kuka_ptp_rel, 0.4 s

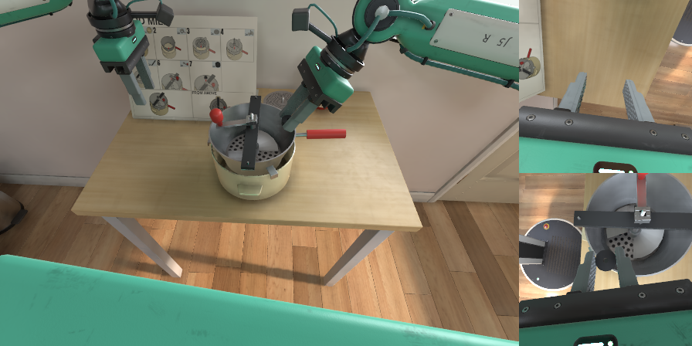R joints 100 33 -88 107 -61 66 -35, 495 11 1031, -17 52 -84, 95 30 0, 26. L joints 120 59 -109 107 -73 93 -37, 540 331 1031, -1 0 -100, -99 -12 1, 50. Torso joints 552. Base. Camera 129 12 1335, 60 9 -80, 15 -99 0

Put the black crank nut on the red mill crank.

R: PTP_REL {A1 -0.37, A2 -11.45, A3 1.36, A4 -13.56, A5 2.78, A6 4.58, A7 -8.33}
R: GRIP(0.1)
L: PTP_REL {A1 0.05, A2 0.00, A3 0.02, A4 0.10, A5 0.01, A6 0.02, A7 0.10}
